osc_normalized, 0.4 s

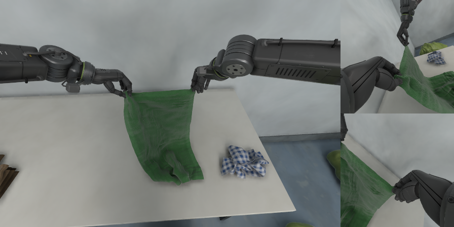R 543 -88 1152, -5 19 -98, 97 24 0, 0, tips 19 45 101, 18 53 108, 4 33 99, -11 38 102, -23 40 92. L 520 150 1152, -2 -34 -94, -53 80 -27, 0, tips 13 -37 103, 18 -50 105, 6 -49 106, -11 -42 102, -23 -44 92. Base. Head 0 49. Camera 133 0 1500, 66 0 -75, 0 -100 0

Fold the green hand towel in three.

[-0.011, 0.019, 0.294, 0.041, 0.005, 0.000, 1.00, 0.000, 0.000, 0.000, 0.000, 0.000, 0.000, 0.000, 0.000, 0.000, 0.000, 0.000, 0.000, 0.000, 0.000, 0.000, 0.058, 0.025, 0.293, -0.020, 0.040, 0.016, 1.00, 0.000, 0.000, 0.000, 0.000, 0.000, 0.000, 0.000, 0.000, 0.000, 0.000, 0.000, 0.000, 0.000, 0.000, 0.000, 0.000, 0.000, 0.000, 0.000, 0.000]
